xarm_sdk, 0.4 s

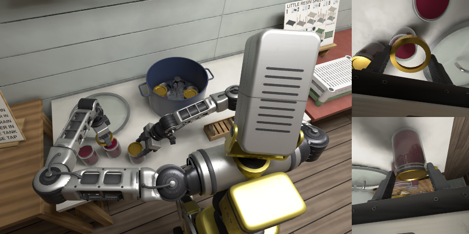R 318 291 102, 6 63 -77, -100 9 -1, 64. L 392 430 139, -1 0 -100, 92 39 -1, 73. Base. Camera -134 268 931, 56 -17 -81, -28 -96 2
right.set_servo_cartesian([318.2, 291.2, 101.8, -179.5, 39.7, -95.0])
right.set_gripper_position(495)
left.set_servo_cartesian([391.7, 429.6, 138.8, -179.5, -0.2, 112.7])
left.set_gripper_position(566)
base.move(0.0, 0.0, 0.0)

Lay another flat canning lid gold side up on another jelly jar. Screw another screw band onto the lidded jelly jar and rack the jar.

right.set_servo_cartesian([318.3, 291.2, 102.7, -179.5, 39.6, -95.0])
right.set_gripper_position(603)
left.set_servo_cartesian([391.6, 429.8, 139.0, -179.5, -0.2, 112.7])
left.set_gripper_position(506)
base.move(0.0, -0.1, 0.0)
